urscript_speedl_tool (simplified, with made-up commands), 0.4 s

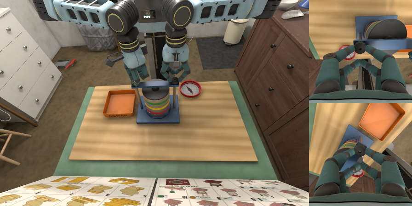R -99 381 398, 0 100 0, -51 0 86, 19, tips 18 -19 131, 19 17 131, -19 6 127, -19 -5 127. L 42 382 402, 0 100 0, -100 0 6, 20, tips 19 17 131, 19 -19 131, -19 -6 127, -19 6 127. Base. Camera 1404, -8 81 59, 100 9 0

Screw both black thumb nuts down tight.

right: speedl(in_tool([0.015, -0.036, 0.000, -0.01, 0.00, 2.19]), a=5)
right: rq_move(244)
right: set_thumb([0.000, 0.000, 0.000])
right: set_index([0.000, 0.000, 0.000])
right: set_middle([0.000, 0.000, 0.000])
right: set_ring([0.000, 0.000, 0.000])
left: speedl(in_tool([0.017, -0.035, 0.001, 0.00, 0.01, 2.18]), a=5)
left: rq_move(245)
left: set_thumb([0.000, 0.000, 0.000])
left: set_index([0.000, 0.000, 0.000])
left: set_middle([0.000, 0.000, 0.000])
left: set_ring([0.000, 0.000, 0.000])
set_base([0.000, 0.000, 0.000])
